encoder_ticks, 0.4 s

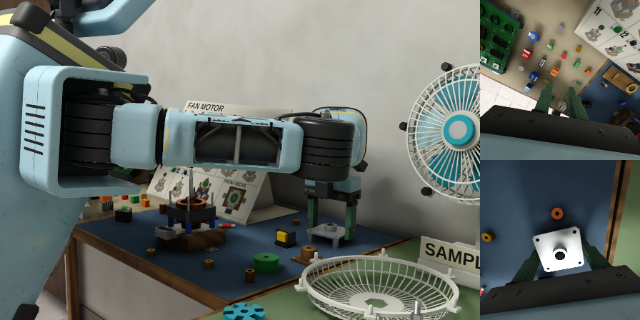R joints 116 39 -88 80 -94 88 -148, 604 -257 25, 0 0 -100, 16 -99 0, 77. L joints 132 71 -81 124 -76 104 -105, 403 332 171, 0 0 -100, 35 -94 0, 29. Torso joints 341. Base. Camera -301 -998 371, 65 74 -17, 76 -65 1
3366,2490,1052,2960,974,3047,367,77,3546,2856,1129,3458,1178,3228,853,29,341,0,0,2048

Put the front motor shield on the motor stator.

3429,2495,1083,2999,1015,3130,406,68,3546,2857,1129,3458,1178,3228,852,29,341,0,0,2048
